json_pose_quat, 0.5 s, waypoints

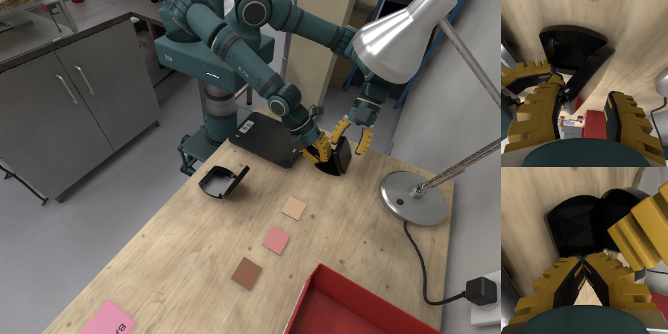R 306 567 35, 0 71 -70, 0 70 71, 0. L 268 616 79, 59 -1 -81, 1 100 0, 48. Camera 810 615 560, -54 -30 -79, -52 85 3
{"right": {"position": [0.306, 0.567, 0.035], "rotation": [0.001, 0.001, -0.922, -0.386], "gripper": 0.000}, "left": {"position": [0.268, 0.616, 0.079], "rotation": [0.311, 0.003, 0.950, -0.002], "gripper": 0.048}}

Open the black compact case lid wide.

{"right": {"position": [0.306, 0.567, 0.028], "rotation": [0.001, 0.001, -0.924, -0.383]}, "left": {"position": [0.269, 0.668, 0.085], "rotation": [0.310, 0.004, 0.951, -0.003], "gripper": 0.046}}
